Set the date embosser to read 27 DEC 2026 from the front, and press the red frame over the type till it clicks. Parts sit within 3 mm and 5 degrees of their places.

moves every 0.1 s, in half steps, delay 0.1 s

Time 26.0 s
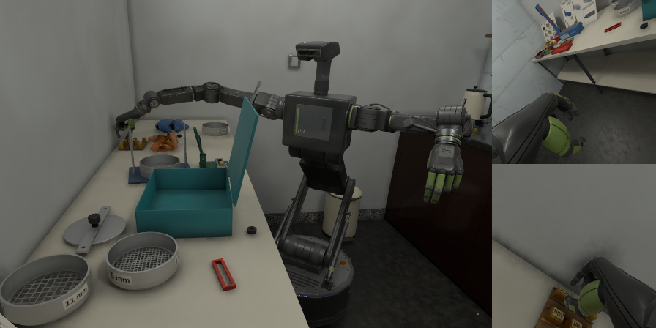C520 R359605617479598497403479488011t515529624i515565626m507544574r490540566l478539560e460557656 L630593448500600500545500589040t515481625i524426626m506426625r490460566l479461560e688565525

hold
hold
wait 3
R494518501499502504500
R490536501499504506500t500504500i501493499
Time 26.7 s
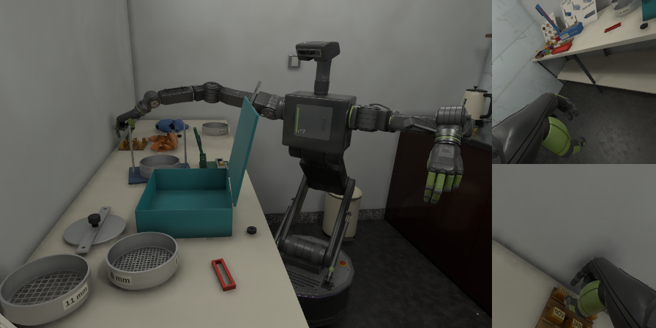C520 R359605617479598497403479488011t515529624i515565626m507544574r490540566l478539560e460557656 L630593448500600500545500589040t515481625i524426626m506426625r490460566l479461560e688565525

R490540501499502506500
R494532501t499504500i500494500
R498518502t500504500i500496500
Rt500503499i500497499
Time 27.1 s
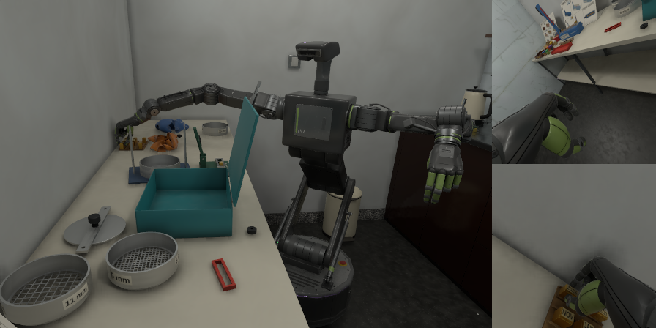C520 R356614617476597497404476489006t515532624i516560626m507544574r490540566l478539560e459558654 L630593448500600500545500589040t515481625i524426626m506426625r490460566l479461560e688565525

Rt501509497i501490496m500500498r500500498l501501498
R502500500t502515495i503484494m500500497r500500497
Rt502517495i503484494m500500497l501501497
Rt502517495i503484494m500500497r500500497
